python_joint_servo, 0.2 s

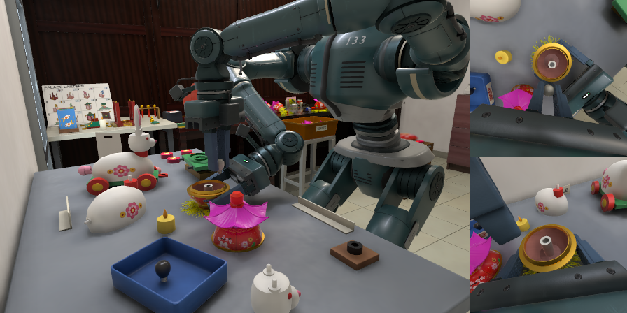R joints 91 -9 -126 88 -151 89 128, 537 44 22, 91 -15 -39, -16 -99 1, 84. L joints 106 18 -111 77 -71 79 160, 526 78 100, -1 1 -100, -96 -27 1, 18. Torso joints 257. Base. Camera 798 576 262, -51 -82 -26, -85 53 -3
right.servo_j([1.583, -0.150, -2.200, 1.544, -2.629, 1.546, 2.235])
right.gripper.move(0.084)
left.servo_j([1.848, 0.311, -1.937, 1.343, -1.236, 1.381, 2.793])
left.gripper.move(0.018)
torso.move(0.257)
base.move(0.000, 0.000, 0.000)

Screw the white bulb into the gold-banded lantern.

right.gripper.move(0.074)
left.servo_j([1.804, 0.220, -1.938, 1.249, -1.243, 1.355, 2.848])
left.gripper.move(0.011)
